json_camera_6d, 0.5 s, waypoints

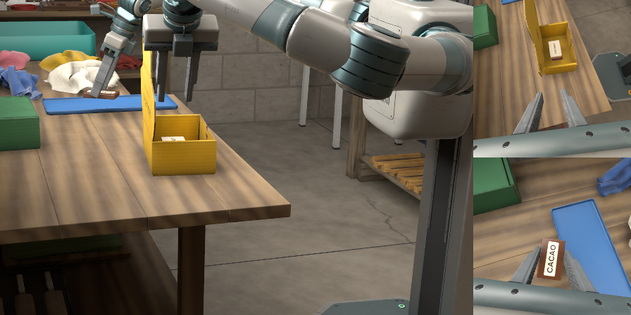R -363 -179 2075, -41 85 32, 11 -30 95, 52. L -116 -121 1479, -13 69 71, 98 -3 20, 40. Base. Camera 549, 3 -95 -30
{"right": {"position": [-0.363, -0.179, 2.075], "rotation": [-0.903, -0.428, -0.029, 0.112, -0.302, 0.947], "gripper": 0.052}, "left": {"position": [-0.116, -0.121, 1.479], "rotation": [-0.160, -0.721, 0.675, 0.979, -0.027, 0.203], "gripper": 0.040}, "base": [0.000, 0.000, 0.000]}

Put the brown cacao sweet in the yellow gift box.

{"right": {"position": [-0.185, -0.168, 1.952], "rotation": [-0.913, -0.386, -0.133, -0.011, -0.303, 0.953], "gripper": 0.049}, "left": {"position": [-0.116, -0.121, 1.479], "rotation": [-0.160, -0.720, 0.675, 0.979, -0.027, 0.203], "gripper": 0.040}, "base": [0.000, 0.000, 0.000]}
